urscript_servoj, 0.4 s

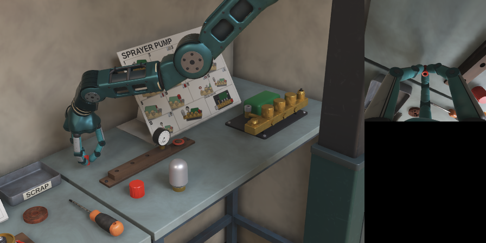R joints -41 35 45 -29 -49 -131, 508 324 35, 0 0 -100, -99 -10 0, 8, tips 0 -12 151, 11 6 151, -11 6 152. Torso joints 811. Base. Camera -556 896 707, 68 -59 -44, -67 -74 -3
servoj([-0.7238, 0.6106, 0.7856, -0.5130, -0.8614, -2.2877])
rq_move(241)
set_thumb([0.000, -0.012, 0.151])
set_index([0.011, 0.006, 0.151])
set_middle([-0.011, 0.006, 0.152])
set_torso([0.811])
set_base([0.000, 0.000, 0.0000])

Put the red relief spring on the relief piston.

servoj([-0.6559, 0.4076, 1.3134, -0.4374, -1.1740, -2.4328])
rq_move(255)
set_thumb([0.000, 0.000, 0.144])
set_index([-0.006, -0.003, 0.140])
set_middle([0.006, -0.004, 0.140])
